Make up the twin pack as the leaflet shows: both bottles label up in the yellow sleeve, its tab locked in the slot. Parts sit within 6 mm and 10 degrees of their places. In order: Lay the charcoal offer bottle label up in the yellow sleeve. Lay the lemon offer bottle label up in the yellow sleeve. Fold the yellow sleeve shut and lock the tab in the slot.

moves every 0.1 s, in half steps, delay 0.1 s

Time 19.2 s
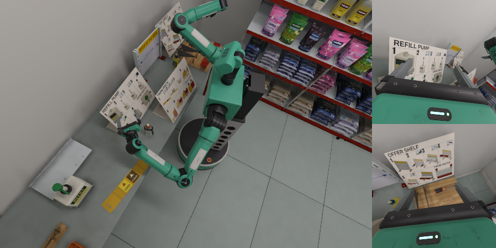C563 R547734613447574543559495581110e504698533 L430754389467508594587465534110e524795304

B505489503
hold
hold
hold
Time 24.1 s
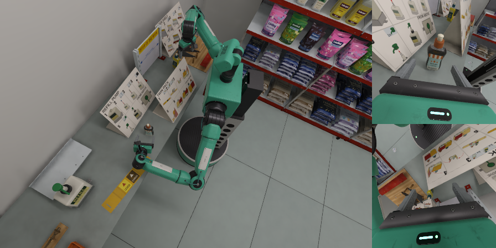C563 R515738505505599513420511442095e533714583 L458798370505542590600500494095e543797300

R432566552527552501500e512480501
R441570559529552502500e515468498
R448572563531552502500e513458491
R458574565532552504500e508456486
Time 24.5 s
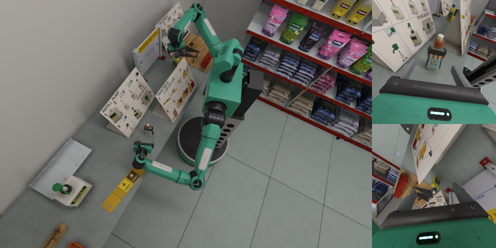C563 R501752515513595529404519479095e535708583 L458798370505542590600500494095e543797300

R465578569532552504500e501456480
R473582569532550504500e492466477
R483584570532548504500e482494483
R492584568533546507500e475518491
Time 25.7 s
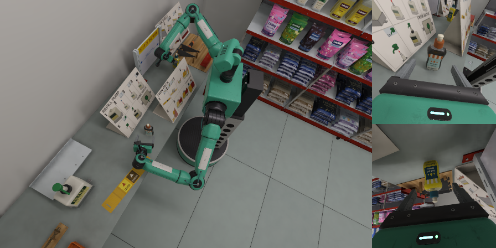C563 R495792545539574555418500558095e528710579 L458798370505542590600500494095e543797300

R504498501
hold
hold
L504498501
R504498501 L504496501
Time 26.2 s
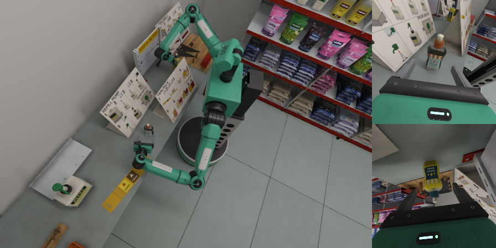C563 R495792545539574555418500558095e528710579 L458798370505542590600500494095e543797300

hold
hold
hold
L504504509500504500500
L505512520500506500500
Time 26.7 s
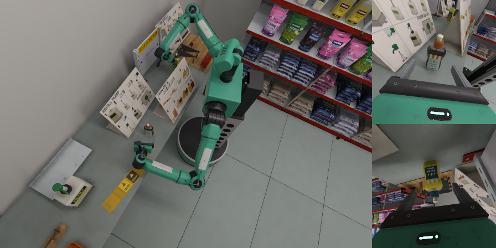C563 R495791545539574555418500558095e529710579 L458798371506542590600500493095e543797300

L507524535500508500500
L510530548499510502500
L511530553
L509524550
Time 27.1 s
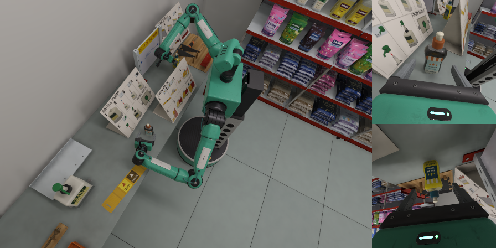C563 R495792545539574555418500558095e529710579 L459804380511543590599500487095e541801304

L507518541
L506514531
L506510524
L505506520
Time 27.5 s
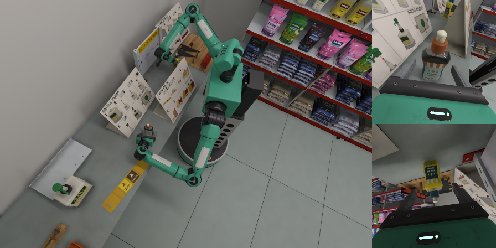C563 R495792545539574555418500558095e529710579 L460808387511543590599500487095e540804306

L503502511
hold
hold
L502498501502500501465
hold
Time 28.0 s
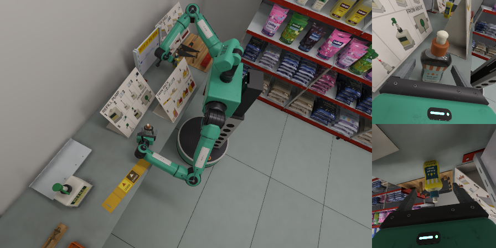C563 R495792545539574555418500558095e529710579 L460809388511543590599500487095e540804307

L502498501500500500500
hold
hold
hold
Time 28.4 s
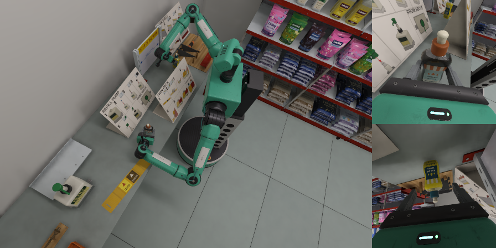C563 R495792545539574555418500558095e529710579 L460809388511542590599501487064e540804307

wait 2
L502486501
L504474501
L504458501
L504446501
L502430501
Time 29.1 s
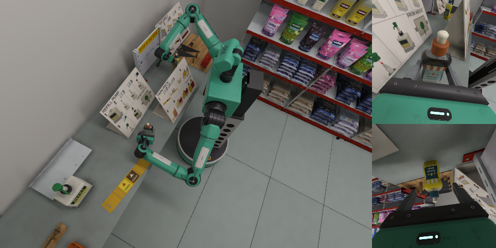C563 R495792545539574555418500558095e529710579 L461803388511542590599500487064e538802305

L502418501e472480495
L504412501
L504414501
L504434501
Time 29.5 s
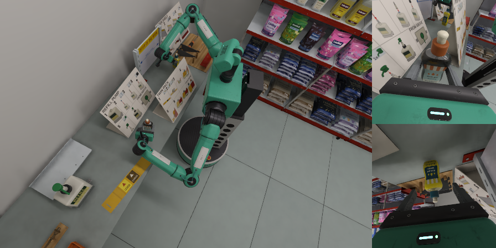C563 R495792545539574555418500558095e529710579 L460786388511543590599500487064e533796303

L504460501
L502480501
hold
hold
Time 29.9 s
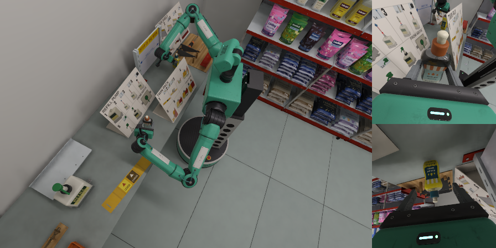C563 R495792545539574555418500558095e529710579 L460779388511542590599501487064e531794303

hold
R507508506
R514520510
R524538519498498501500e509514513
R529548524498496501500
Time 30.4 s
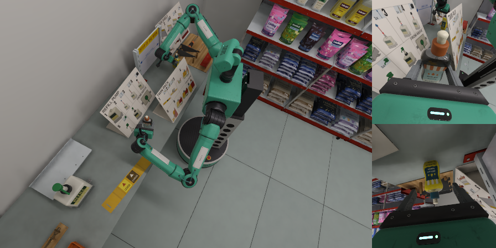C563 R497795546539574555418500557095e530712581 L460779388511542590599500487064e531794303

R530550529
R527546530
R522536527
R517526521
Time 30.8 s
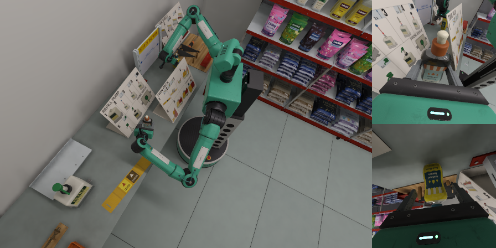C563 R502805552538575555417500556095e533717585 L460779388511542590599500487064e531794303

R512520516
R511516511
R506508508
R503502503
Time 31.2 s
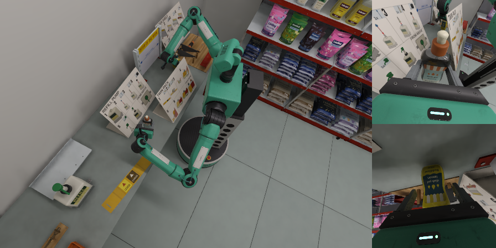C563 R505809555538575555417500556095e535719586 L460779388511542590599500487064e531794303

hold
R502498501500500500465
R502498501
hold
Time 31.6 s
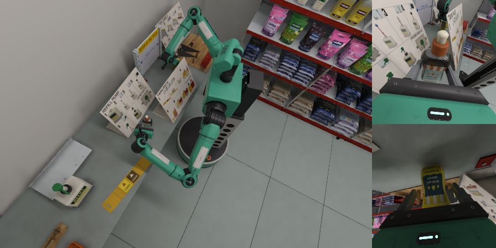C563 R504809555538575555417500556074e535719586 L460779388511542590599500487064e531794303

hold
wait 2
R502484501
R502468501
R502450499
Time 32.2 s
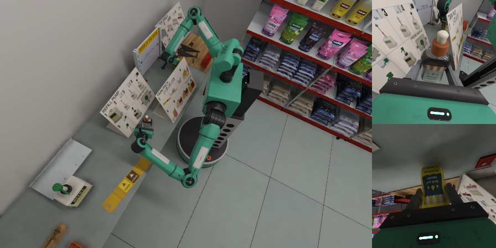C563 R504807555537575555417500556064e536718587 L460779388511542590599500487064e531794303

R507436498e518468501
R515416490e525458500
R528400483e534454503
R543392472e539454502
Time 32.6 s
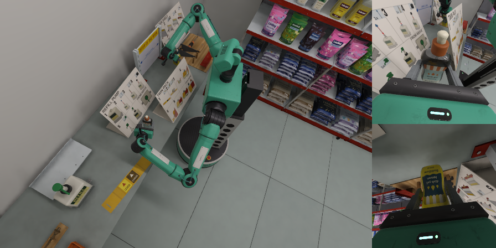C563 R506793554537575555417500556064e542710588 L460779388511542590599500487064e531794303

R555392465e539454500
R561394458e536454497
R566398454e533452492
R571404451e533446486
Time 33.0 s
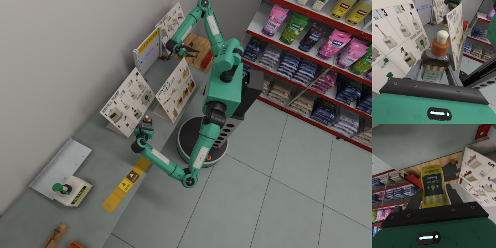C563 R518771546537575555417500556064e551700588 L461779388511542590599500487064e531794303

R576406450e539434479
R576408448e543424470
R576410448e549420466
R573416451e554424463
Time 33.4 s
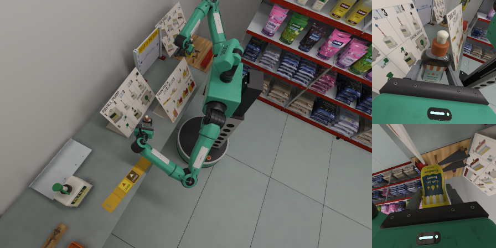C563 R533751536537575555417499556064e561685582 L460779388511542590599500487064e531794303

R568424456498500499500e556434463
R550444468e544450468
R532464480e527466476
R515484492e510484486
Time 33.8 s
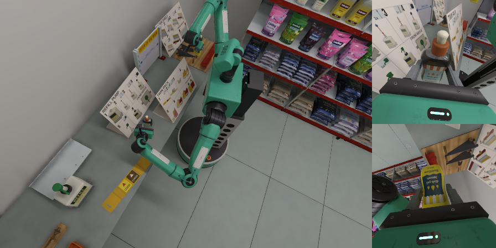C563 R545738528537575555417500556064e571674576 L461779388511542590599501487064e531794303

hold
hold
L504496501
hold
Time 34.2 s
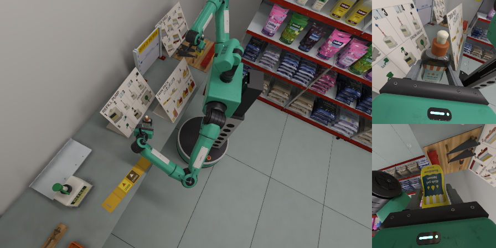C563 R546737527537575555417500556064e571673575 L460779388511542590599500487064e531794303

B500503499
B499508498
B499514496
B498519494
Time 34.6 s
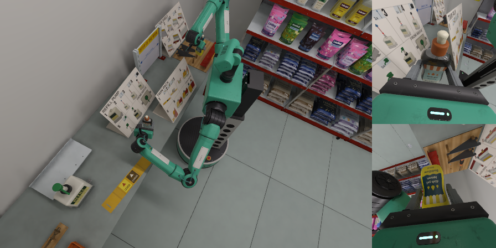C563 R546737526537575555417500556064e572673572 L460779387512543590599500487064e530794300

B498525492
B497530491
B497536490
B496540488
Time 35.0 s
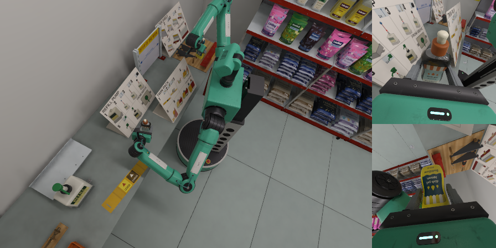C563 R547737515539575554419500558064e574673561 L458779379514542589599500485064e525794289

B496545486
B496550485
B496555484
B495558483
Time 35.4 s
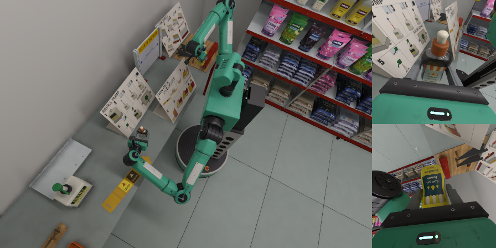C563 R548737498541575552421500562064e577673540 L454779365517542589598501480064e517794272

B495561482
B495565481
B494568479
B494570479
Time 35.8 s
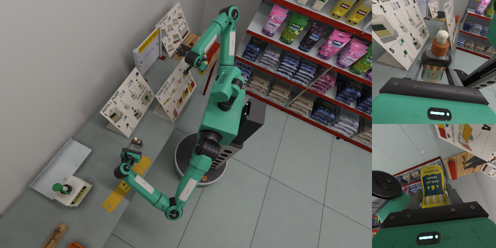C563 R549737473544575550425500566064e580673514 L447779346522542588597501475064e504794249

B494572478
B495573478
B494575478
B494576478
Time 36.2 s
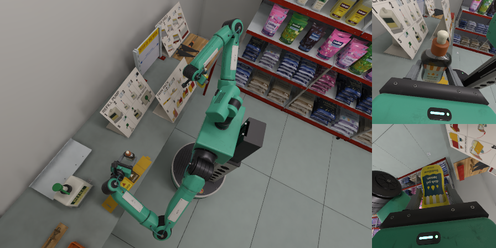C563 R547737445547575547429500571064e581673484 L437779325528542586595501469064e489794225

B494576477
B495576477
B494575477
B494574478
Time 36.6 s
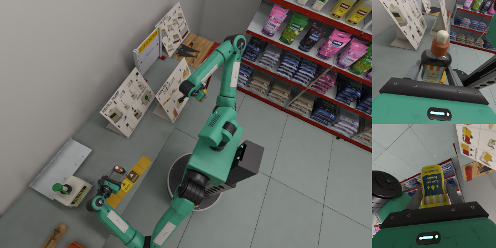C563 R544737416550575544434500575064e581673453 L426779303534542584593501463064e471794200

B494573478
B495570479
B495569479
B495566480
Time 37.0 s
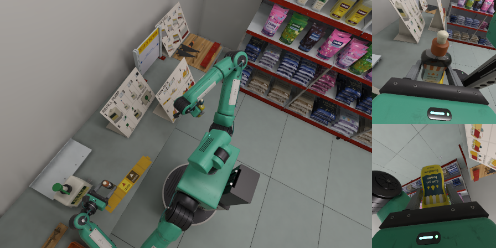C563 R539737389553575541439500579064e578673423 L414779284539542582590501457064e452794178

B494563481
B495559483
B495555484
B496551485
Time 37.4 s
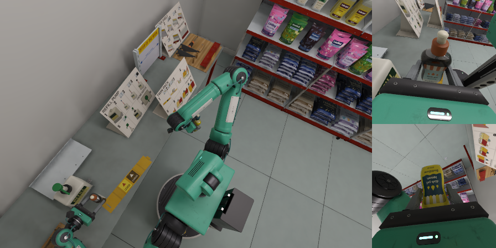C563 R534737365555575538443500582064e574673399 L403779268543542580588501452064e436794161

B496547486
B497543487
B497537488
B497532490
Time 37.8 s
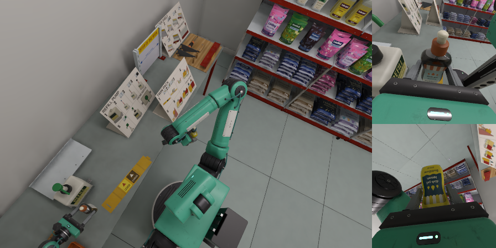C563 R528737349556575535447500585064e571674381 L394779256547542578586500448064e423794149

B497527492
B498522494
B499516495
B499510497
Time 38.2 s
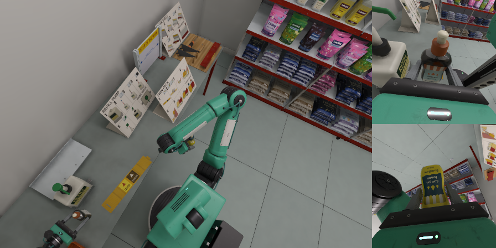C563 R526737339557575534449500586064e569674372 L389779250548542577584501446064e416794142

hold
hold
hold
hold
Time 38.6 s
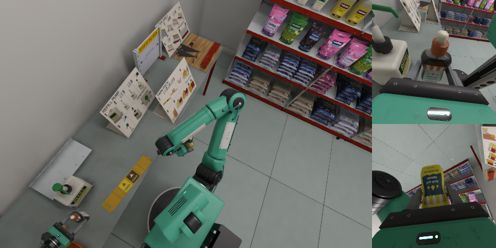C563 R525737338557575534449500586064e569674371 L389779249549542576584501446064e416794142

hold
L502482499
L504462501
L509440506498500499500
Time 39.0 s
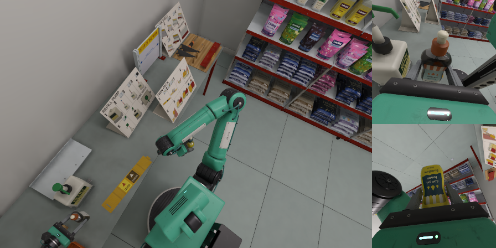C563 R525737338557575534449500586064e569673371 L389777249549542576584500446064e414793142

L515424512495500497500
L526410526482496491500
L537410539465492482500
L547426550456490480500e426440567
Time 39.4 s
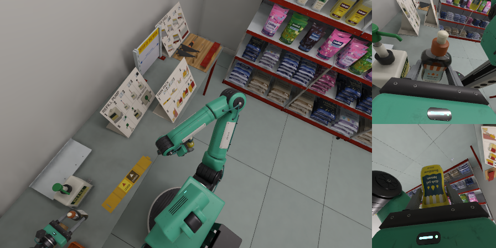C563 R525737338557575534449500586064e569673371 L392761253550547573585491448064e404782148

L551446557452486479500e431454585
L554468560449484480500
L556482561449482480500
L556496561451480483500
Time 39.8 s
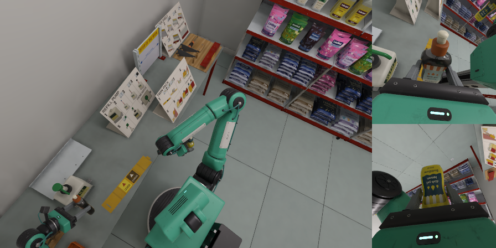C563 R525737338557575534449500586064e568673371 L403751266552564557586462466064e391773166

L556506561450478486500
L554516560449478488500
L554522562451476489500
L554530562450474493500
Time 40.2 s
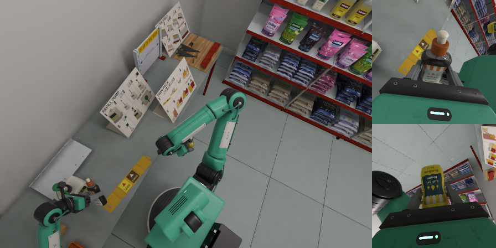C563 R525737338557575534449500586064e569673371 L414754279551577538584446497064e384766185

L553538558450474495500
L551548557451472497500
L549556555452472500500
L549562555451472503500e503480590
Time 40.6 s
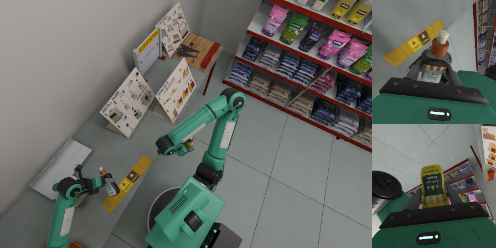C563 R525737338557575534449500586064e569673371 L425764292548586518579449533064e382762205

L548572552453470506500e505474582
L543582547454470508500e510484577
L538590543456470509500
L534598536460472510500
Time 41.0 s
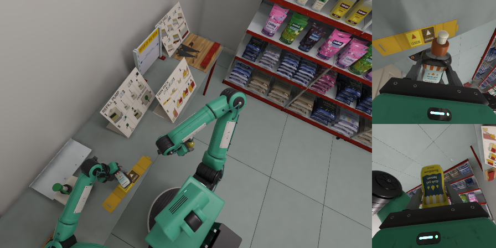C563 R525737338557575534449500586064e569673371 L434780303542591496571470564064e384759223

L526602528466474511500
L518596517472480511500
L512582509479484509500
L506562502486490507500
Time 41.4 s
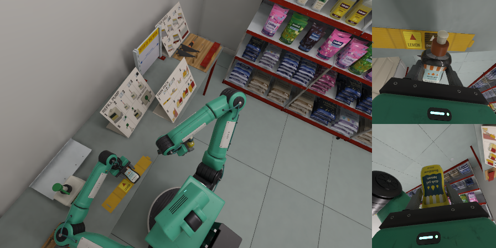C563 R525737339557575534449500586064e569673371 L439802309536591480560493580064e389765233

L502542499491494504500
L501518498
L501502498
hold
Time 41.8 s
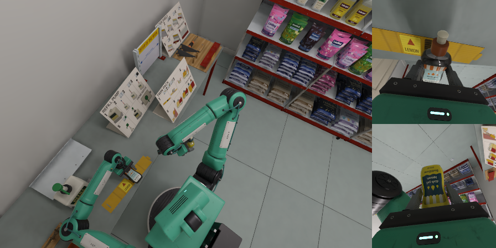C563 R525737338557575534449500586064e569673371 L439810309535591476556500583064e390767234

L501496496500500500500
hold
hold
L501498498
hold
L499498496
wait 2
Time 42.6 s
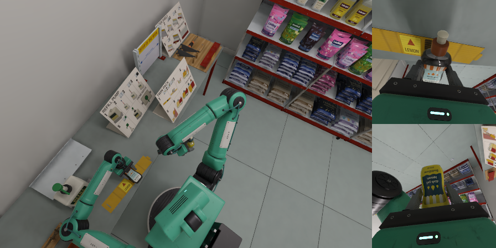C563 R525737338557575534449500586064e569673371 L439810309535591476556500583064e390767234

hold
L499512498
L498526499
L496540499
L496546499
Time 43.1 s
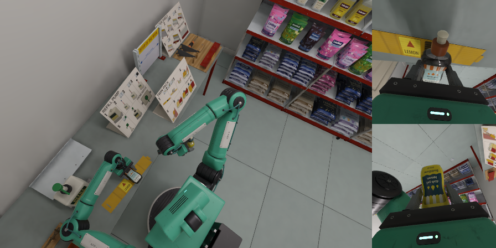C563 R525737338557575534449500586064e569673371 L439814309535591476557500582064e390770234

L498540499
L500528500
L501518498
L501514498
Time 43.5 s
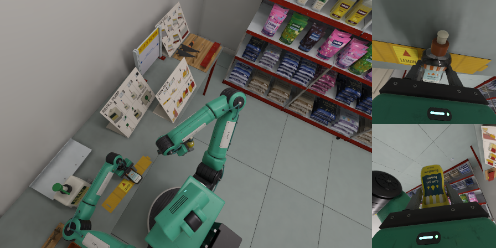C563 R525737338557575534449500586064e569673371 L438822309535591476557500582064e391773233

L499508498
L501504498501500502513
hold
hold
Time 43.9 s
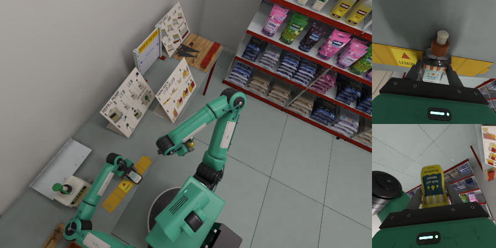C563 R526737338557575534449500586064e569673371 L438824309534591476557500582077e391773233

hold
hold
hold
hold
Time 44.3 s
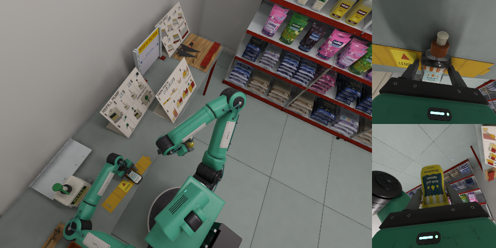C563 R525737338557575534449500586064e569673371 L438824309534591477557500582077e391773233

R495484495e499490489 L496486501
R486474490496498499500e496480478 L491472504
R466478480483490493500e467480485 L484456506
R444490470470480488500e432488498 L479444509502502499522
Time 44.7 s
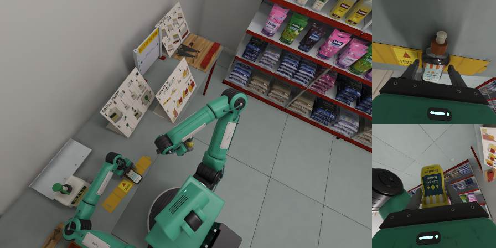C563 R522734337557576531447506584064e567670368 L436819310534591477557500582077e391771234

R423510463461472485500e400500510 L476438506509512496500
R412528458454470486500e384512516 L474438497518522496500
R409540453450468484500e374524520 L473442478526530495500
R408548450450468486500e374538520 L471448461533538494500
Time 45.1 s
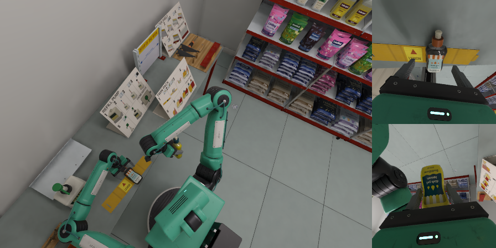C563 R504739329561577520433537564064e544672370 L431806310534592483567489573099e388765230

R406554450451468491500e375550518 L469460446536542495500
R403560451450470493500e379562517 L467470437538542498500
R403564453450468495500e382572514 L466478433537542500500
R405568454449468497500e388582509 L467484431534542503500
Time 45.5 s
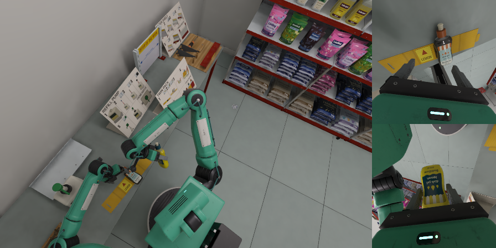C563 R484751319563577506425560529064e518684373 L424800298533594498586471543099e383765210

R407570454449470499500e395588505 L467490429534542503500
R409572455448470500500e401594500 L470494428534544505500
R409574455449470503500e408598496 L470498428535544507500
R410576457449468505500e414602489 L470504428535542509500
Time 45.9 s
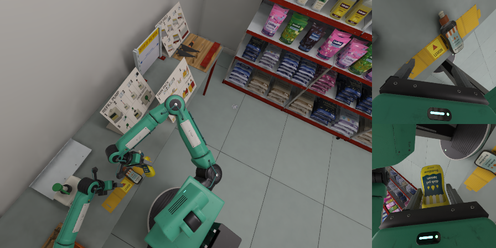C563 R464766309565576491424564488064e498702373 L417798283531594512595468506099e383766187

R412578458448470507500e423606485 L470512428534542511500
R414580458448470509500e431606479 L473516433534542513500
R417584461449470511500 L475524437533542515500
R421584462449470513500 L476532442533542517500
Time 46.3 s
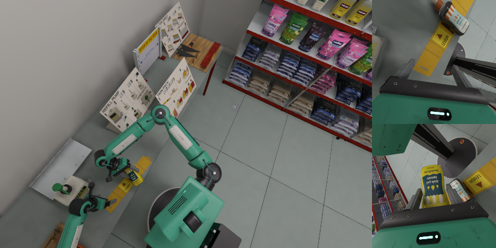C563 R445783300564573477428548450064e482724369 L410802268528592527593480470099e390766162

R425586465448472515500 L482538452531538517500
R432586469450472517500 L489542466525532515500
R447582475454474517500e472592465 L495538482518524511500
R460574481458478516500e481574470 L498528493512516509500
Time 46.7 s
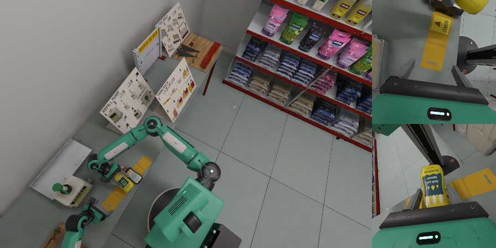C563 R430801293563569464438518424064e474746362 L407811260527589537584497446099e397765147

R476556487469484514500 L501514498
R491536494481490509500
R501514498490496506500
hold
